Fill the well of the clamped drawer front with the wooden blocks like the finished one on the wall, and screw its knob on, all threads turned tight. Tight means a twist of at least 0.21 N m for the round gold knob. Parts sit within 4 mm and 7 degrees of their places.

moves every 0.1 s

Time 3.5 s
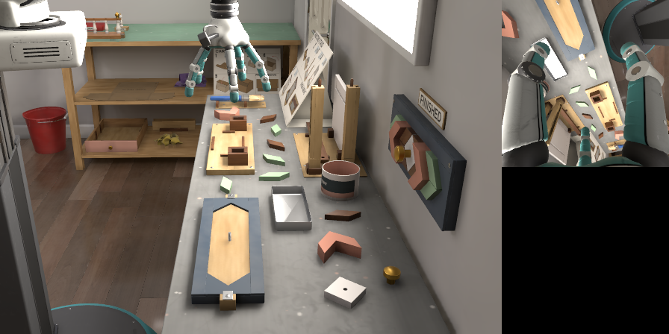C524 R487581549500600500477500597158t500410647i585472647m553573647r447573647l415472647e417446563

R499499500t500501500i498501500m499499500r501499500
Rt500505501i494502501m496495501r504495501
Rt500514504i480506505m490487504r510487504
Rt500515504i480506505m490486504r510486504
Rt500513503i480507504m491487503r509487503
Rt500509501i480507502m494491501r506491501
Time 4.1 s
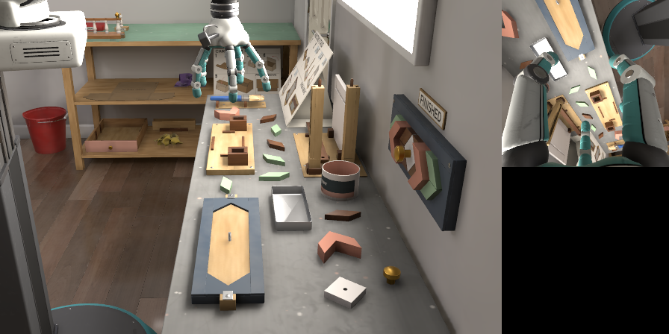C524 R487581549500600500477500597129t500426651i565479652m542558651r458558651l415472647e417446563

Rt500507500i480507501m495493500r505493500
Rt500507499i480506499m496494499r504494499
Rt500507499i480506498m496495499r504495499
Rt500509498i481506496m496495499r504495499
Rt500511497i481506495m496495498r504495498
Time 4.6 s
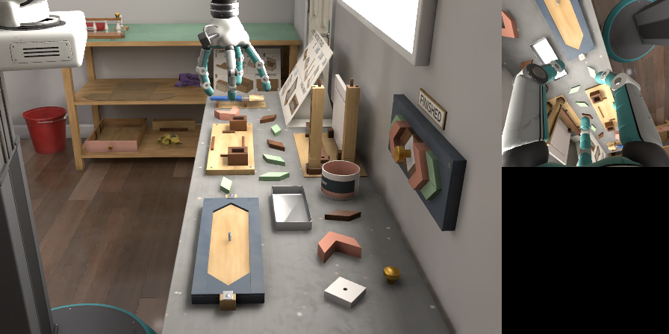C524 R487581549500600500477500597106t500438650i535488651m535549650r465549650l415472647e417446563

Rt500511497i482506494m496495498r504495498
Ri482506492m497495498r503495498
Rt500503499i483506491m497496498r503496498
Ri484505490
R498499499i485505489
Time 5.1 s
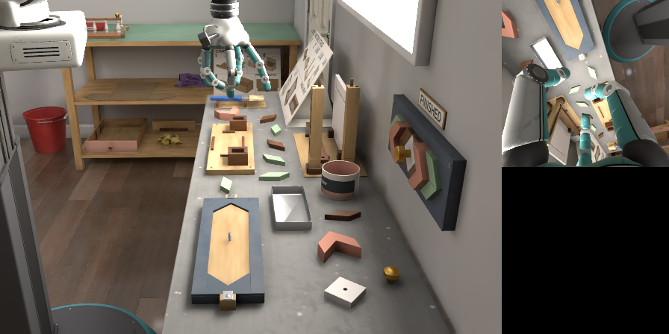C524 R487581549500600500477500597087t500449647i511496641m530542647r470542647l415472647e417446563

Ri486505488
R498499499i487504487
Ri488504486
Ri489504486
Ri490503485
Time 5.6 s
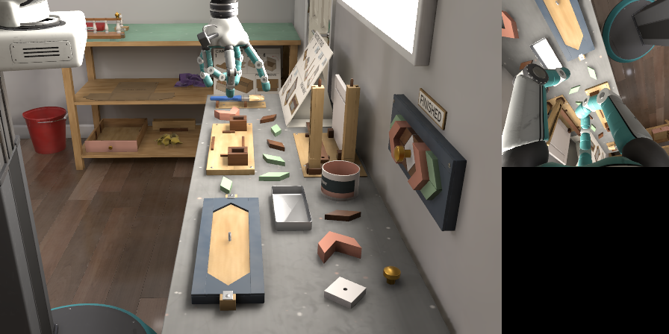C524 R487581549500600500477500597086t500449647i491503622m530541647r470541647l415472647e417446563

Ri491503485l502501499
Ri493502486l515505505
Ri496501488l520506505
Ri498501491l520506504
Ri500500493l520507503
